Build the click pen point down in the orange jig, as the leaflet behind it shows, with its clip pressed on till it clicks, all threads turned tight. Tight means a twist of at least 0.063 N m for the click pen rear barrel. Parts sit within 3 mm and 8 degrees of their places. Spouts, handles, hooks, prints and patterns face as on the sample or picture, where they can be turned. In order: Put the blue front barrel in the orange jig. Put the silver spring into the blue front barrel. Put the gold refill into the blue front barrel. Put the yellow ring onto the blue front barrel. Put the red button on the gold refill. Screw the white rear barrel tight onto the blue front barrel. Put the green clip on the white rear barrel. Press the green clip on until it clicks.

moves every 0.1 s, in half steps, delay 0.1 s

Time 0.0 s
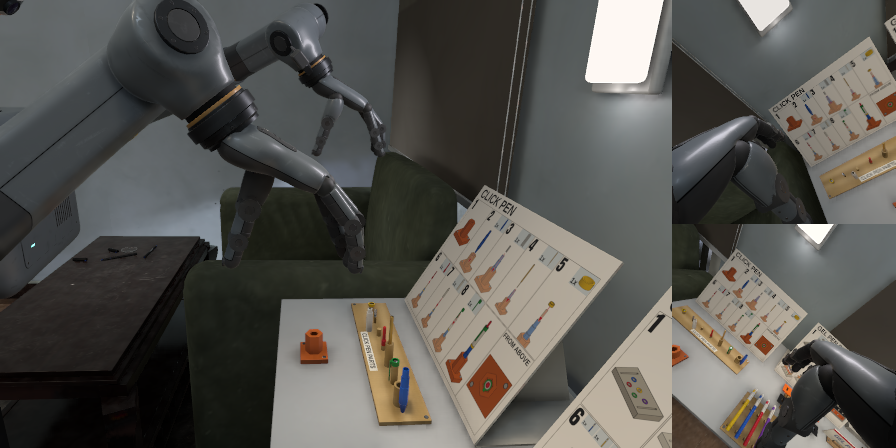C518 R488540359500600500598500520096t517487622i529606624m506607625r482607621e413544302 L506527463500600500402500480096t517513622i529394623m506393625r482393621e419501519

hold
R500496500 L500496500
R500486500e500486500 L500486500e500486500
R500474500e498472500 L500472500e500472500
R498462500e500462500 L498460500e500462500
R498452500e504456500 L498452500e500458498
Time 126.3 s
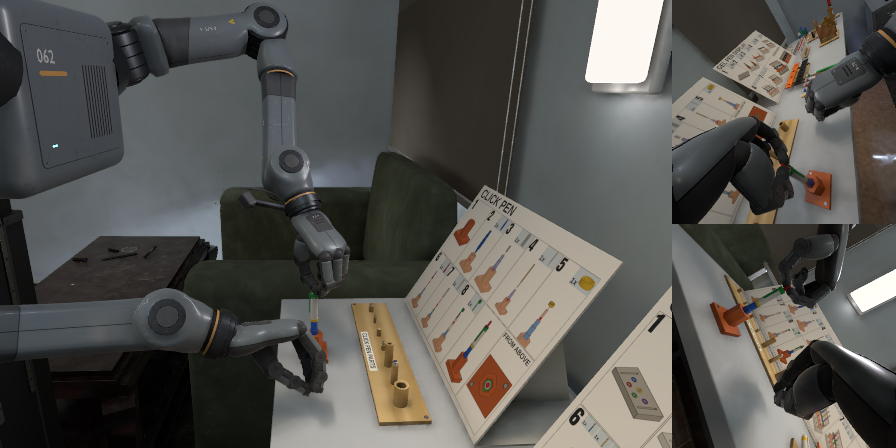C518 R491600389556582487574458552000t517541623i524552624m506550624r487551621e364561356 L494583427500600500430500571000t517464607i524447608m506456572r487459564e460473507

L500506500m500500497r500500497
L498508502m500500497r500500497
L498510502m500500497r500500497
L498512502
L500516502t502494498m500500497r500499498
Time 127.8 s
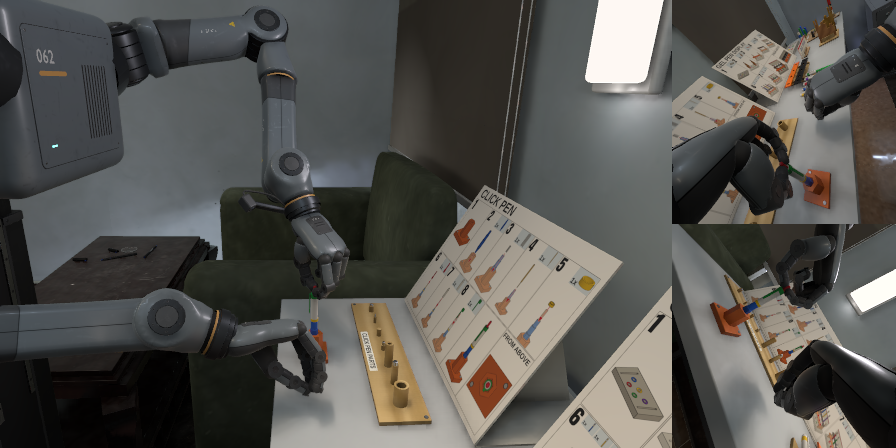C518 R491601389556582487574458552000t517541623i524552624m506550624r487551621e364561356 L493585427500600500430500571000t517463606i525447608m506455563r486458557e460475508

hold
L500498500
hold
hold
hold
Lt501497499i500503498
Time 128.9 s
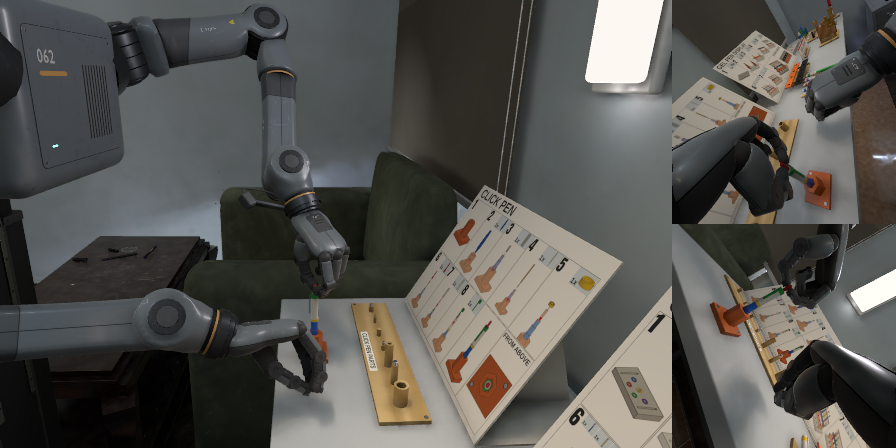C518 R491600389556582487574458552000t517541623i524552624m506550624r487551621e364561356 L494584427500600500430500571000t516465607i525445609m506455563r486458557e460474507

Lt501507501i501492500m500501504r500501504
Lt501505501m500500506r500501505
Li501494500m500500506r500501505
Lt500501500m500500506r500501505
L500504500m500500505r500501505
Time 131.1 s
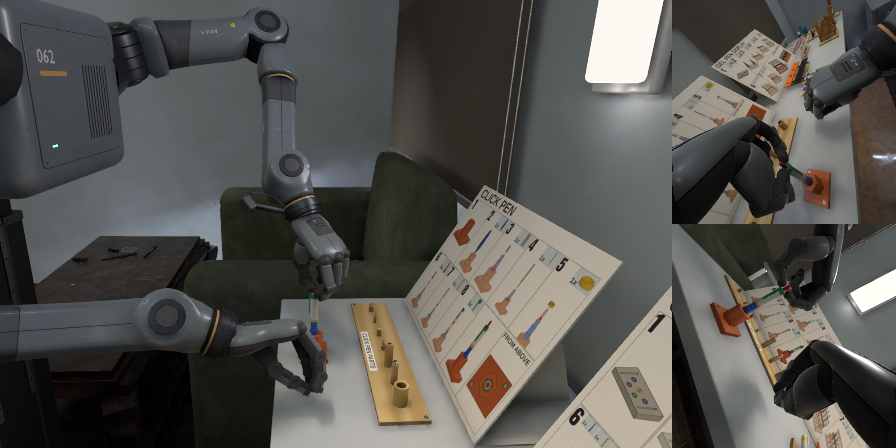C518 R491600389556582487574458552000t517541623i524552624m506550624r487551621e364561356 L494585427500600500430500571000t517467607i525444608m506457572r487460564e460475508

Lt501495498i500505498m500500497
hold
Lt501493498i500506497m500500497r500499498
Lt501492497i499507496r500499498
hold
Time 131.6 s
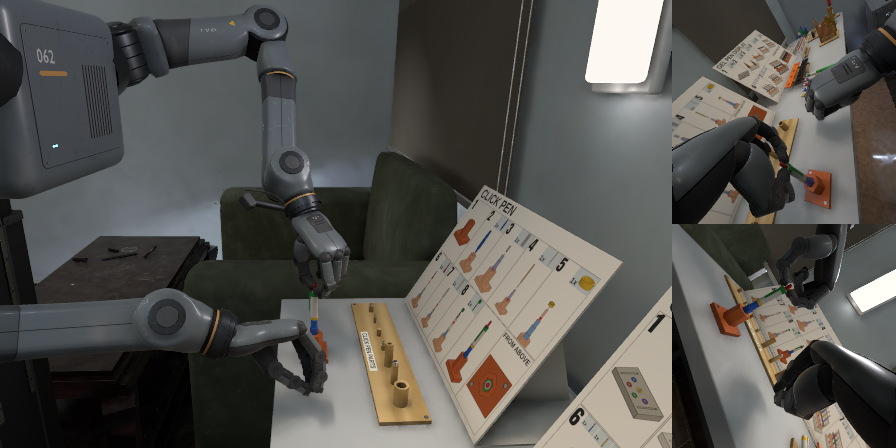C518 R491600389556582487574458552000t517541623i524552624m506550624r487551621e364561356 L494584427500600500430500571000t517467607i525444609m506457568r487459561e460474508

Li499508496m500499498r500499498
hold
hold
L500500500502502500500t502491496m500499498r500499498
L500502500502504500500
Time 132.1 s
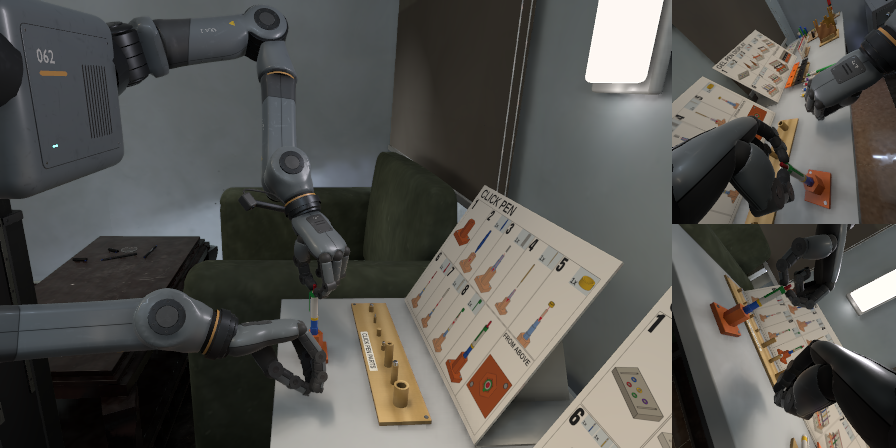C518 R491600389556582487574458552000t517541623i524552624m506550624r487551621e364561356 L494584427500600500430500571000t517467608i525444609m506456565r487458558e460474508

L500504500500504500500
L500504500500504500500
hold
hold
Lt501494497i499506496
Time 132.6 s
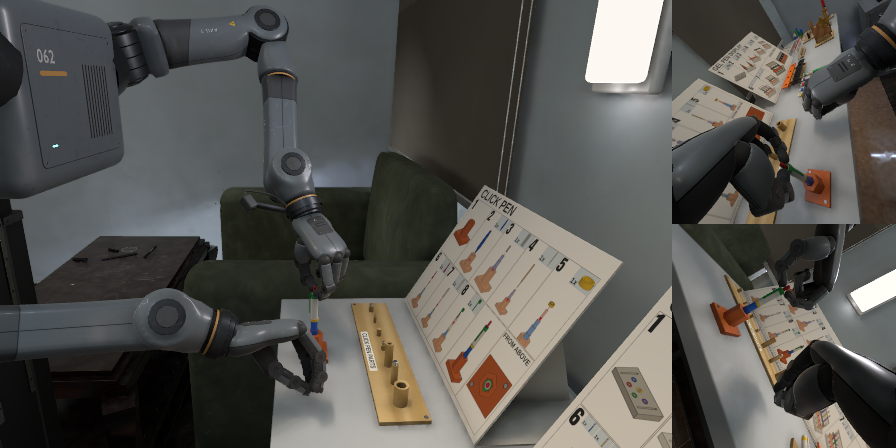C518 R491600389556582487574458552000t517541623i524552624m506550624r487551621e364561356 L494585427500600501432500574001t517467608i525444609m506455563r486457556e460475507

Lt501498499i500502499
Lt500501500i500499500
Lt500502500i500498500
Lt500503500i500497500
Lt500506500i501493500m500501504r500501503
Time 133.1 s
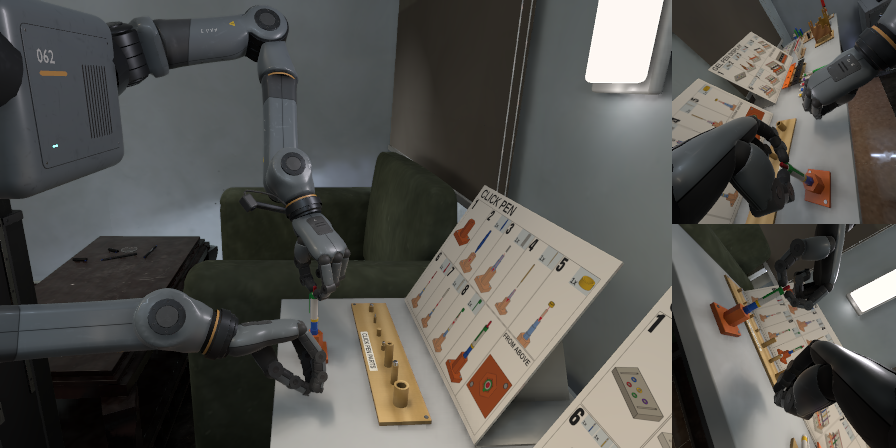C518 R491600389556582487574458552000t517541623i524552624m506550624r487551621e364561356 L494585427500600501432500574002t517467608i525443609m506455563r486457556e460475507

Lt500508501i501490500m500500506r500501505
Lt501505500m500500506r500501505
Lm500500506r500501506
Li500499500m500501505r500501505
L500498500m500501504r500501504
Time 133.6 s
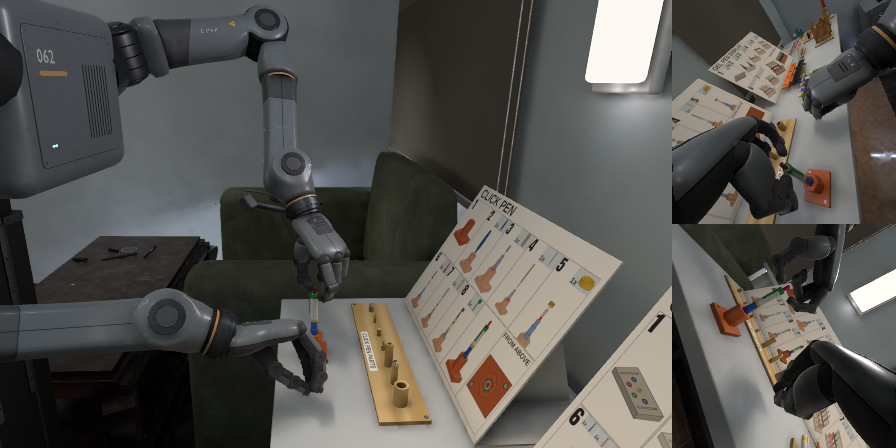C518 R491600389556582487574458552000t517541623i524552624m506550624r487551621e364561356 L494585427500600501432500574014t517475608i526433609m506455570r487459562e460475507

L500486500e497484496
L500474500e495474495
L498468500m500500501e492468499
L497462505e488464502
L490454516e478454513
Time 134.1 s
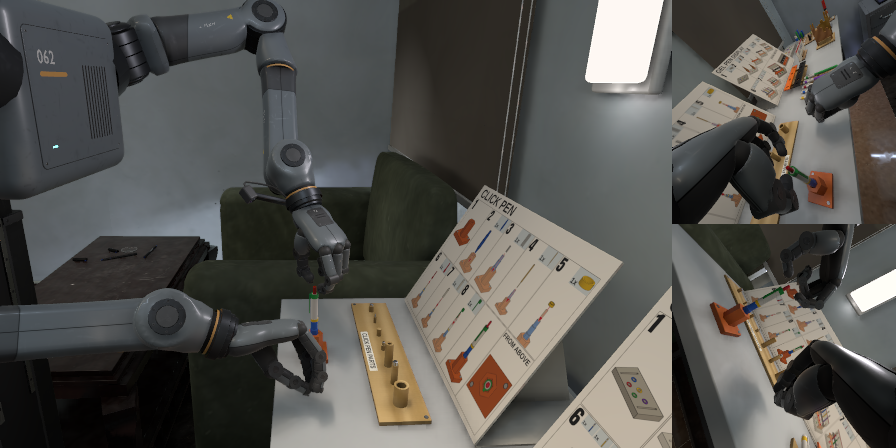C518 R491600389556582487574458552000t517541623i524552624m506550624r487551621e364561356 L494580427500600500432500574014t518475608i526433609m506456574r487460566e459470507

L483446525e467448523
L475444536e457450528
L471450540e452450533
L475462536e457462528
L482472527e466472519
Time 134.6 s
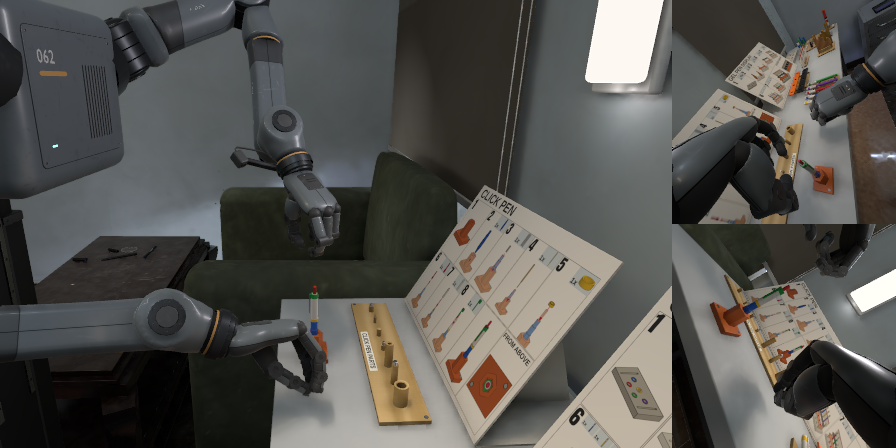C518 R491600389556582487574458552000t517541623i524552624m506550624r487551621e364561356 L489566435500600500432500574014t518475608i526433609m506456575r487460566e450457514

L492486513e481486509
R500500500 Le496494501
hold
hold
hold
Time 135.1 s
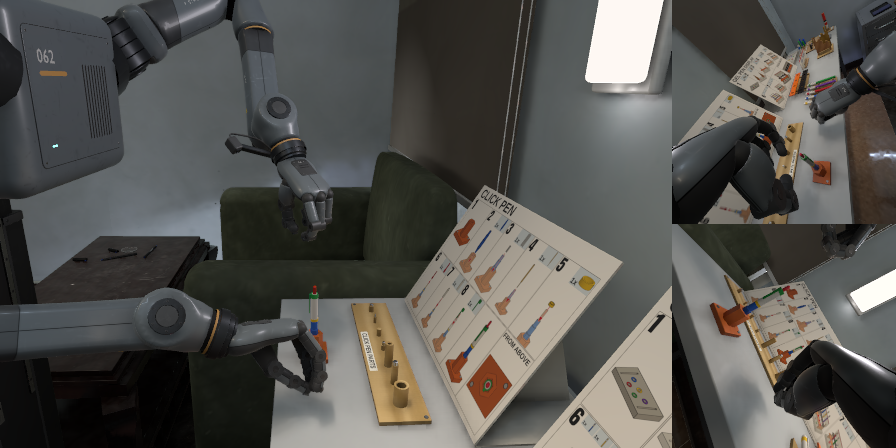C518 R491600389556582487574458552000t517541623i524552624m506550624r487551621e364561356 L486562438500600500432500574014t518475608i526433609m506456575r487460566e445453516

hold
hold
hold
hold
hold
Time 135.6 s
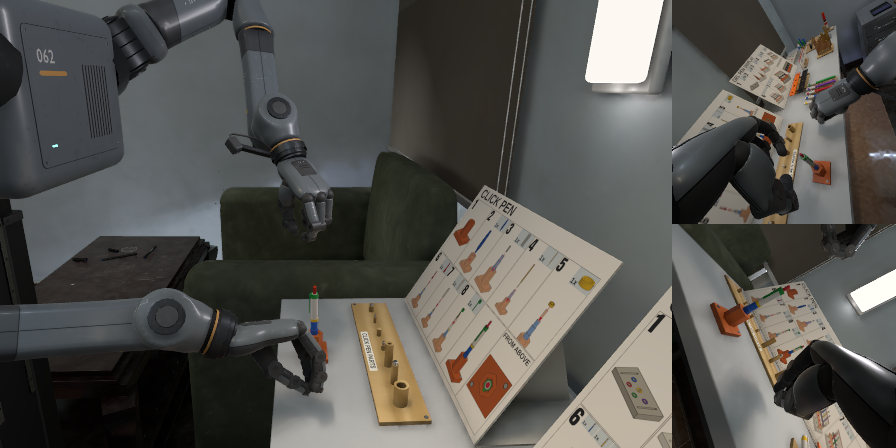C518 R491600389556582487574458552000t517541623i524552624m506550624r487551621e364561356 L486563438500600501432500574014t518475608i526433609m506456575r487460566e445453516

hold
hold
hold
hold
hold
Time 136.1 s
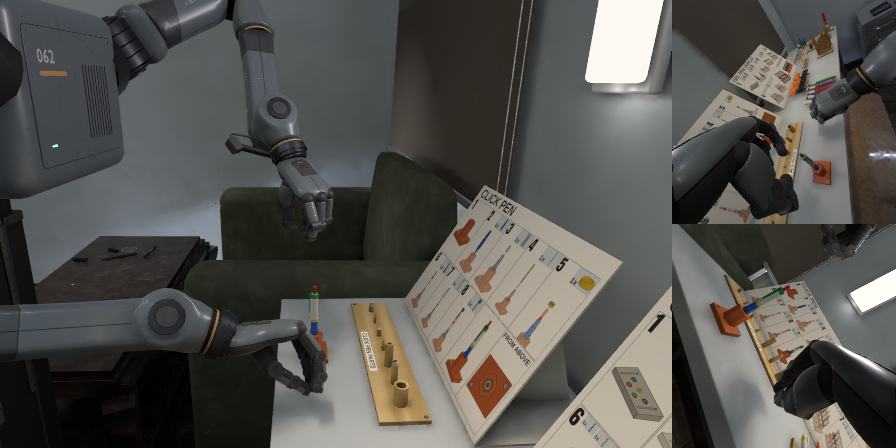C518 R491600389556582487574458552000t517541623i524552624m506550624r487551621e364561356 L486563438500600501432500574014t518475608i526433609m506456575r487460566e445453516

done
